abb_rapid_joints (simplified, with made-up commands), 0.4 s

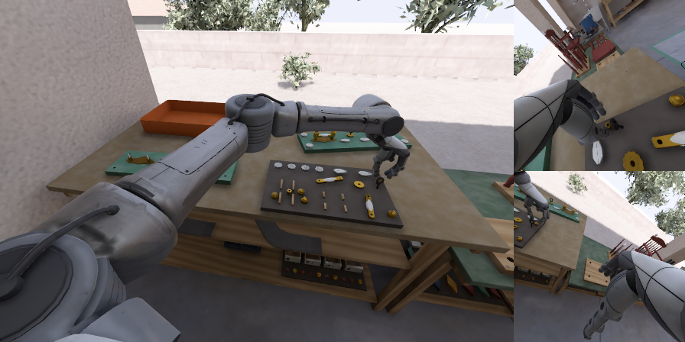R joints 16 136 -14 128 109 -36 36, 502 -452 255, 0 0 -100, 100 0 0, 104, tips 9 -10 133, 25 112 135, 7 113 135, -11 113 131. L joints 89 26 -77 65 96 -49 -5, 782 -65 62, 0 0 -100, -49 87 0, 22, tips 15 -32 134, 25 -69 136, 7 -70 135, -11 -43 71. Torso joints 576. Base. Head 29 39. Camera 130 40 486, 68 38 -63, 49 -87 0
T_ROB_R: MoveAbsJ [15.7,136.4,-14.4,127.6,108.8,-35.8,36.2], v10, fine, tool0;
T_ROB_R: g_MoveTo 103.7;
T_ROB_R: Set_thumb [8.8,-10.0,133.1];
T_ROB_R: Set_index [24.9,112.2,134.9];
T_ROB_R: Set_middle [6.5,112.7,135.3];
T_ROB_R: Set_ring [-11.4,113.1,131.3];
T_ROB_L: MoveAbsJ [88.8,25.8,-77.5,65.1,96.0,-49.3,-5.3], v10, fine, tool0;
T_ROB_L: g_MoveTo 21.6;
T_ROB_L: Set_thumb [15.4,-31.7,134.3];
T_ROB_L: Set_index [25.4,-69.3,135.7];
T_ROB_L: Set_middle [6.7,-69.7,135.3];
T_ROB_L: Set_ring [-10.7,-43.3,71.5];
Set_torso [576.1];
Set_base [0.0,0.0,0.0];
Set_head [29.4,38.6];

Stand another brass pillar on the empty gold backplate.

T_ROB_R: MoveAbsJ [15.7,136.4,-14.6,127.7,108.5,-35.6,36.2], v10, fine, tool0;
T_ROB_L: MoveAbsJ [86.7,25.1,-78.0,65.0,94.4,-47.6,-5.4], v80, fine, tool0;
T_ROB_L: g_MoveTo 21.7;
T_ROB_L: Set_thumb [15.3,-32.1,134.4];
T_ROB_L: Set_index [25.4,-69.2,135.7];
T_ROB_L: Set_ring [-10.7,-43.0,70.9];
Set_head [29.3,38.7];
